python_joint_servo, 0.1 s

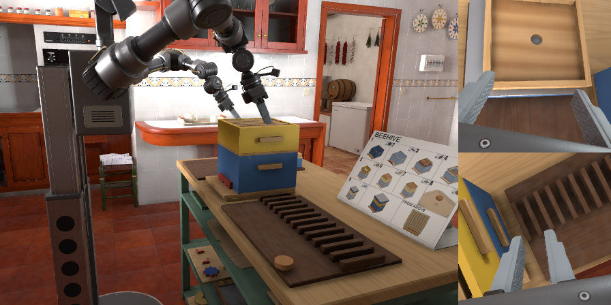R joints 128 33 -122 113 -67 1 -6, 573 -267 323, 42 -6 -91, -13 -99 0, 23. L joints 111 47 -117 110 -51 -21 -38, 632 300 251, 61 -9 -79, -13 -99 2, 86. Torso joints 825. Base. Camera 181 -1317 470, 24 94 -23, 97 -24 1
right.servo_j([2.241, 0.582, -2.127, 1.979, -1.161, 0.010, -0.111])
right.gripper.move(0.023)
left.servo_j([1.943, 0.815, -2.036, 1.923, -0.899, -0.360, -0.661])
left.gripper.move(0.086)
torso.move(0.825)
base.move(0.000, 0.000, 0.000)

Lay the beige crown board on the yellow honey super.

right.servo_j([2.227, 0.636, -2.144, 1.982, -1.151, 0.005, -0.169])
right.gripper.move(0.062)
left.servo_j([1.908, 0.777, -2.041, 1.860, -0.887, -0.374, -0.664])
